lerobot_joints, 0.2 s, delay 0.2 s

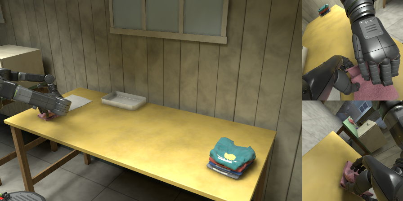R joints 55 41 -83 106 66 -31 -21, 411 -22 45, 21 19 -96, 17 96 23, 43, tips 15 18 124, 21 76 125, 4 76 125, -13 76 122, -27 77 109. L joints 73 6 -88 53 102 -66 -48, 494 -35 46, -15 18 -97, 3 98 18, 47, tips 15 -16 124, 21 -78 125, 4 -78 125, -13 -78 122, -27 -80 110. Torso joints 336. Base. Camera -738 -1605 905, 78 48 -39, 52 -86 -2
{"right_j1.pos": 54.9, "right_j2.pos": 41.4, "right_j3.pos": -82.8, "right_j4.pos": 106.1, "right_j5.pos": 66.3, "right_j6.pos": -30.7, "right_j7.pos": -21.3, "right_grip.pos": 45, "right_thumb_x.pos": 15.0, "right_thumb_y.pos": 17.6, "right_thumb_z.pos": 124.1, "right_index_x.pos": 20.9, "right_index_y.pos": 75.8, "right_index_z.pos": 125.5, "right_middle_x.pos": 4.0, "right_middle_y.pos": 76.0, "right_middle_z.pos": 125.5, "right_ring_x.pos": -12.8, "right_ring_y.pos": 75.9, "right_ring_z.pos": 121.8, "right_little_x.pos": -27.2, "right_little_y.pos": 77.4, "right_little_z.pos": 109.4, "left_j1.pos": 72.8, "left_j2.pos": 6.2, "left_j3.pos": -88.5, "left_j4.pos": 52.6, "left_j5.pos": 101.9, "left_j6.pos": -66.3, "left_j7.pos": -48.5, "left_grip.pos": 49, "left_thumb_x.pos": 15.1, "left_thumb_y.pos": -15.8, "left_thumb_z.pos": 124.2, "left_index_x.pos": 21.2, "left_index_y.pos": -78.1, "left_index_z.pos": 125.5, "left_middle_x.pos": 4.3, "left_middle_y.pos": -77.6, "left_middle_z.pos": 125.0, "left_ring_x.pos": -12.5, "left_ring_y.pos": -77.7, "left_ring_z.pos": 121.9, "left_little_x.pos": -27.4, "left_little_y.pos": -79.7, "left_little_z.pos": 109.7, "t1.pos": 336.3, "forward.pos": 0.0, "left.pos": 0.0, "turn_left.pos": 0.0}

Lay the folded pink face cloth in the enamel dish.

{"right_j1.pos": 56.2, "right_j2.pos": 41.8, "right_j3.pos": -82.9, "right_j4.pos": 107.2, "right_j5.pos": 65.1, "right_j6.pos": -34.2, "right_j7.pos": -19.4, "right_grip.pos": 45, "right_thumb_x.pos": 15.0, "right_thumb_y.pos": 18.0, "right_thumb_z.pos": 124.2, "right_index_x.pos": 20.8, "right_index_y.pos": 75.4, "right_index_z.pos": 125.5, "right_middle_x.pos": 3.8, "right_middle_y.pos": 76.1, "right_middle_z.pos": 125.2, "right_ring_x.pos": -12.7, "right_ring_y.pos": 76.1, "right_ring_z.pos": 121.8, "right_little_x.pos": -27.1, "right_little_y.pos": 77.8, "right_little_z.pos": 109.3, "left_j1.pos": 71.9, "left_j2.pos": 6.4, "left_j3.pos": -86.9, "left_j4.pos": 52.9, "left_j5.pos": 102.8, "left_j6.pos": -65.3, "left_j7.pos": -49.7, "left_grip.pos": 48, "left_thumb_x.pos": 15.1, "left_thumb_y.pos": -16.0, "left_thumb_z.pos": 124.2, "left_index_x.pos": 21.0, "left_index_y.pos": -77.4, "left_index_z.pos": 125.4, "left_middle_x.pos": 3.9, "left_middle_y.pos": -78.1, "left_middle_z.pos": 124.9, "left_ring_x.pos": -12.9, "left_ring_y.pos": -77.0, "left_ring_z.pos": 122.0, "left_little_x.pos": -28.0, "left_little_y.pos": -78.9, "left_little_z.pos": 109.1, "t1.pos": 336.3, "forward.pos": 0.0, "left.pos": 0.0, "turn_left.pos": 0.0}
